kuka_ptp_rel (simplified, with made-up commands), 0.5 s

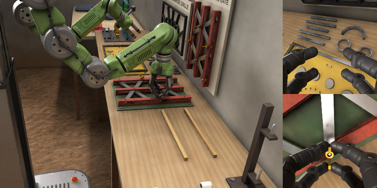R joints -9 17 12 89 106 163 150, 524 -124 907, 0 0 -100, 82 -57 0, 0, tips 19 -8 147, 18 8 147, -18 7 146, -18 -9 147. L joints 10 -26 52 101 131 96 -122, 532 362 1040, 62 45 -64, 32 -89 -31, 36, tips 18 26 147, 18 -26 147, -18 -26 147, -18 26 146. Torso joints 751. Base. Camera 131 -1098 1447, 27 84 -46, 96 -28 5

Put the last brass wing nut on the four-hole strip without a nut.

R: PTP_REL {A1 -0.06, A2 -1.95, A3 3.89, A4 -2.60, A5 1.58, A6 -1.47, A7 -16.86}
R: GRIP(22.1)
R: SET_thumb({thumb_x 0.0, thumb_y -13.9, thumb_z 0.1})
R: SET_index({index_x 0.0, index_y 13.8, index_z -0.3})
R: SET_middle({middle_x 0.0, middle_y 13.2, middle_z 0.3})
R: SET_ring({ring_x 0.0, ring_y -15.0, ring_z -1.1})
L: PTP_REL {A1 0.03, A2 -0.05, A3 0.02, A4 0.06, A5 0.03, A6 0.02, A7 -0.04}
L: GRIP(36.0)
